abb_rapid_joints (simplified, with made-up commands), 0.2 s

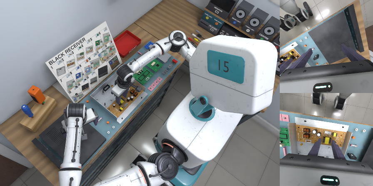R joints 97 6 -102 88 97 -78 78, 429 32 78, 0 1 -100, -4 100 0, 46. L joints 106 67 -102 113 95 -86 28, 429 313 144, 8 -2 -100, 30 95 0, 128. Torso joints 338. Base. Camera 108 455 1109, 23 -44 -87, -75 -65 14
T_ROB_R: MoveAbsJ [96.6,6.4,-102.3,88.1,96.9,-78.4,77.8], v10, fine, tool0;
T_ROB_R: g_MoveTo 45.6;
T_ROB_L: MoveAbsJ [106.5,67.1,-102.1,113.4,94.7,-86.2,28.2], v10, fine, tool0;
T_ROB_L: g_MoveTo 128.0;
Set_torso [337.7];
Set_base [0.0,0.0,0.0];

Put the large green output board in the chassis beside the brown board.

T_ROB_R: MoveAbsJ [100.2,11.1,-101.1,90.6,100.0,-80.6,75.2], v300, fine, tool0;
T_ROB_R: g_MoveTo 79.5;
T_ROB_L: MoveAbsJ [106.5,67.1,-102.1,113.4,94.7,-86.2,28.3], v10, fine, tool0;
Set_base [-0.1,0.0,0.0];
